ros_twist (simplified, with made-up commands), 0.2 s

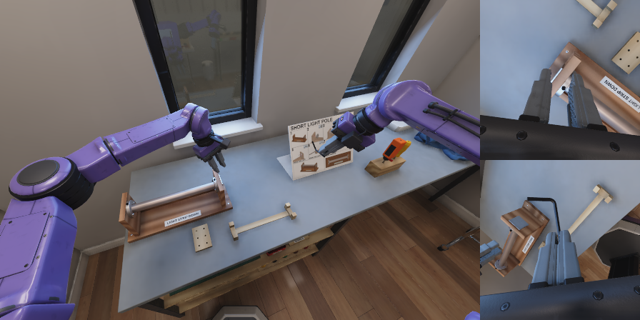R 536 -265 400, 25 38 -89, -37 -82 -44, 3. L 579 80 280, -3 -26 -96, -72 68 -16, 23. Base. Head 0 45. Camera 132 0 761, 71 0 -71, 0 -100 0

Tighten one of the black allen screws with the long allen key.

right_twist: {linear: {x: 0.007, y: 0.121, z: 0.017}, angular: {x: 0.69, y: 0.93, z: -0.66}}
right_gripper: {position: 0.000}
left_twist: {linear: {x: -0.063, y: -0.077, z: 0.208}, angular: {x: -0.63, y: 0.32, z: 1.53}}
left_gripper: {position: 0.023}
cmd_vel: {linear: {x: 0.000, y: 0.000}, angular: {z: 0.00}}
head: {pan: 0.00, tilt: 0.00}
